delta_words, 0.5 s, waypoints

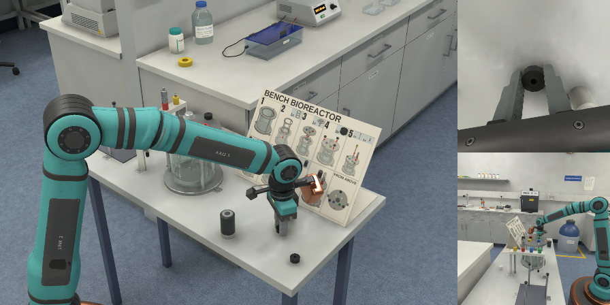R 120 1057 1209, 0 100 0, -30 0 95, 24. Camera 1072, -1 55 84, 100 3 0

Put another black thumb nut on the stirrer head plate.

R left 25 up 47 away 22 ccw 21 close 24
